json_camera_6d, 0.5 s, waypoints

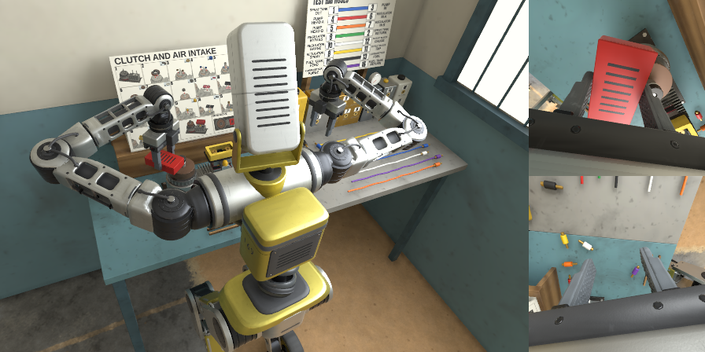R 192 -165 1259, -10 72 69, 69 55 -47, 58. L -301 -50 1114, -11 73 68, 39 -60 70, 56. Base. Camera 1696, 10 -72 -68
{"right": {"position": [0.192, -0.165, 1.259], "rotation": [0.712, -0.427, 0.557, 0.694, 0.547, -0.468], "gripper": 0.058}, "left": {"position": [-0.301, -0.050, 1.114], "rotation": [-0.915, -0.339, 0.220, 0.390, -0.597, 0.701], "gripper": 0.056}, "base": [0.000, 0.000, 0.000]}

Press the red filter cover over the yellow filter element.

{"right": {"position": [0.192, -0.165, 1.259], "rotation": [0.712, -0.427, 0.557, 0.694, 0.548, -0.467], "gripper": 0.058}, "left": {"position": [-0.186, -0.099, 1.171], "rotation": [-0.977, 0.055, -0.204, -0.185, -0.691, 0.699], "gripper": 0.046}, "base": [0.000, 0.000, 0.000]}
